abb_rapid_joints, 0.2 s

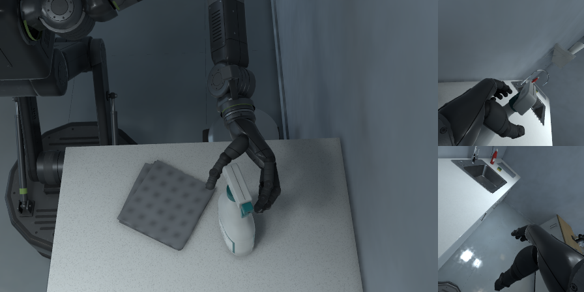R joints 147 17 -89 96 -74 94 -101, 368 9 355, 0 0 -100, 100 0 0, 96, tips 15 -12 123, 21 106 124, 4 106 125, -13 107 122, -28 104 102. L joints 64 116 -74 114 140 11 43, 434 556 202, 87 -47 -16, -48 -88 0, 77, tips 15 -1 124, 21 -93 126, 4 -93 125, -13 -93 122, -27 -91 109. Torso joints 260. Camera 786 542 1031, -47 -1 -88, 2 100 -3
T_ROB_R: MoveAbsJ [147.4,17.2,-89.5,95.8,-73.8,93.8,-100.8], vmax, fine, tool0;
T_ROB_R: g_MoveTo 96.0;
T_ROB_R: Set_thumb [14.9,-12.0,123.1];
T_ROB_R: Set_index [21.1,105.6,124.2];
T_ROB_R: Set_middle [3.9,106.3,125.3];
T_ROB_R: Set_ring [-12.6,106.7,121.6];
T_ROB_R: Set_little [-28.2,104.3,102.2];
T_ROB_L: MoveAbsJ [64.3,116.2,-74.1,113.6,139.8,10.7,43.4], vmax, fine, tool0;
T_ROB_L: g_MoveTo 76.7;
T_ROB_L: Set_thumb [14.9,-0.8,124.5];
T_ROB_L: Set_index [20.6,-92.5,125.7];
T_ROB_L: Set_middle [4.3,-92.6,125.3];
T_ROB_L: Set_ring [-12.6,-93.0,121.7];
T_ROB_L: Set_little [-27.1,-90.7,108.6];
Set_torso [259.7];

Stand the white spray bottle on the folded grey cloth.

T_ROB_R: MoveAbsJ [147.5,17.2,-89.4,95.7,-73.7,93.8,-100.8], vmax, fine, tool0;
T_ROB_L: MoveAbsJ [60.0,116.7,-71.4,114.7,143.7,13.6,41.0], vmax, fine, tool0;
T_ROB_L: g_MoveTo 76.4;
T_ROB_L: Set_thumb [15.2,-0.9,124.6];
T_ROB_L: Set_index [20.7,-92.9,125.7];
T_ROB_L: Set_middle [4.2,-93.3,125.2];
T_ROB_L: Set_ring [-12.5,-93.2,121.7];
T_ROB_L: Set_little [-28.1,-94.0,107.2];
